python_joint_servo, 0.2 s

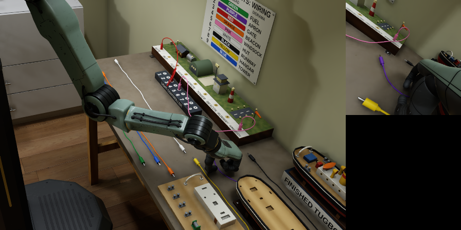R joints 54 27 78 30 -80 -51, 540 -432 5, 3 0 -100, 100 -2 3, 9, tips 22 36 129, 23 77 130, 8 52 90, -13 48 80. Torso joints 614. Base. Camera -91 -1141 916, 41 69 -60, 89 -44 10
arm.servo_j([0.938, 0.464, 1.360, 0.529, -1.394, -0.892])
arm.gripper.move(0.009)
arm.move_thumb(0.022, 0.036, 0.129)
arm.move_index(0.023, 0.077, 0.130)
arm.move_middle(0.008, 0.052, 0.090)
arm.move_ring(-0.013, 0.048, 0.080)
torso.move(0.614)
base.move(0.000, 0.000, 0.000)

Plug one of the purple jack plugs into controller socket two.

arm.servo_j([0.938, 0.469, 1.387, 0.527, -1.422, -0.876])
arm.move_thumb(0.023, 0.036, 0.129)
arm.move_ring(-0.013, 0.048, 0.079)
